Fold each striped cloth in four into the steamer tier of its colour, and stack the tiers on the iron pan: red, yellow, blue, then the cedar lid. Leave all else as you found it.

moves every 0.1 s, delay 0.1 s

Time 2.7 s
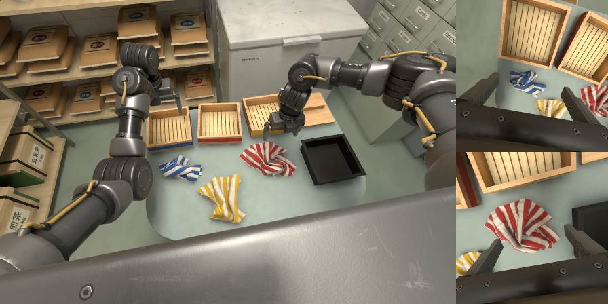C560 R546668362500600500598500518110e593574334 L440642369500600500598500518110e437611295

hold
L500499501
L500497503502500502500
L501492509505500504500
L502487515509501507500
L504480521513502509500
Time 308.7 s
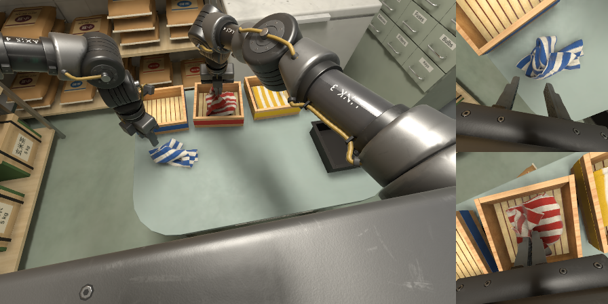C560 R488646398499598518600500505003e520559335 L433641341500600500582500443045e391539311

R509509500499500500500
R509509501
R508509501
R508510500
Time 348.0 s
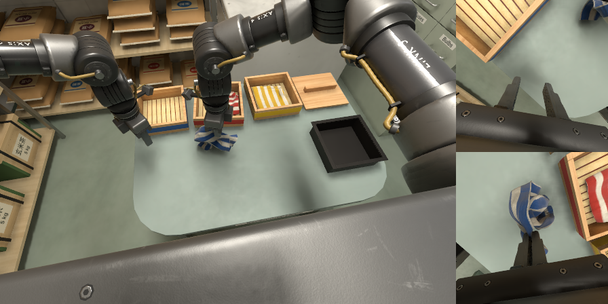C560 R489641345500600499514501599003e541541343 L431641342500600500571500430041e388542310

R505516501501495500500 L517500501
R510515502501495500500 L517500501
R514514502500495500500 L517500502500500500503
R518513503500495500500 L516500502
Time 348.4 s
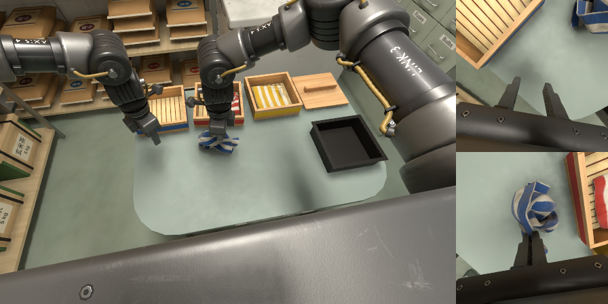C560 R492647346500600500508500600003e543544343 L437640342499600500571500430041e393543312

R520513503500495500500 L517500501e514497506
R520512504500495500500 L516500501e512498506
R518512503500495500500 L516500501e512500505
R515511503 L514500501e510503504
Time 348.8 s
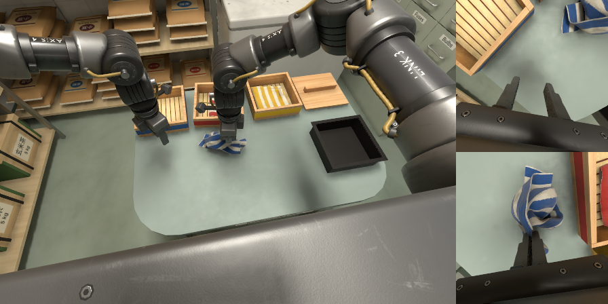C560 R499652348500600500501500600003e548547344 L443641343500600500571500430044e398543314

R512512501500498500500 L513501501e511502504
R509510502 L512498502e510498504
R506512500 L512500501
R504511500 L511500501
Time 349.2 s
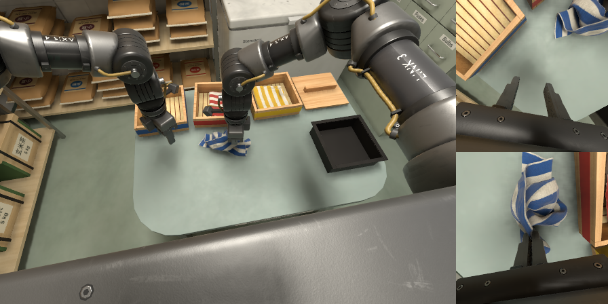C560 R502656348500600500499500600003e551549344 L448641343499600500571500430044e401543315

R502510500 L509500501
R501505501 L505500501
hold
R500500500 L500500500
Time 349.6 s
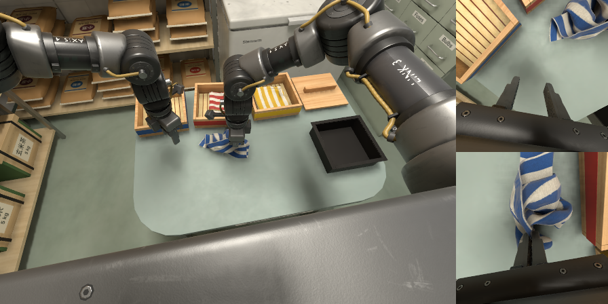C560 R503659348500600500499500600003e551552344 L451642344499600500571500430044e404544316

hold
hold
R500500500500500500510
R500500500500500500505
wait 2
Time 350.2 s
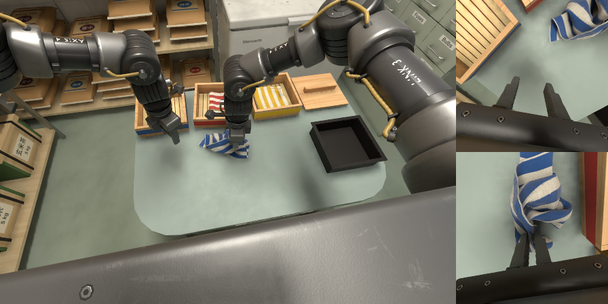C560 R503659348500600500499500600007e551552344 L451641344499600500571500430044e404544316

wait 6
R500499500500500500497
hold
hold
hold
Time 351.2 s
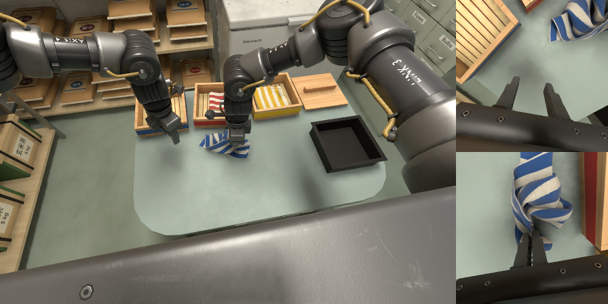C560 R503659348500600500499500600004e551552344 L451641344499600500571500430044e404544317

hold
hold
R500500500500500500490
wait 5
R501497500
R503490500500501500500
R504483501500503500500
R505478501500504500500
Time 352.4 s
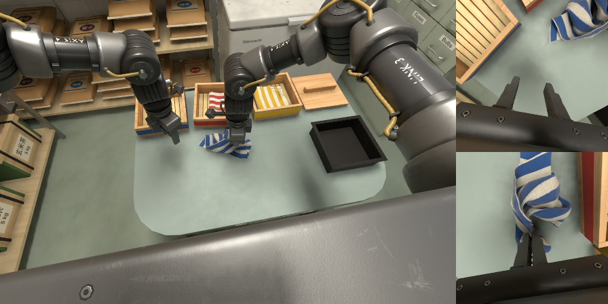C560 R504656348500600500501500600004e553550344 L451642344499600500571500430044e404544316

R506476501500505500500
R506474501500505500500
R506474501499505500500
R506475501499505500500e508481499
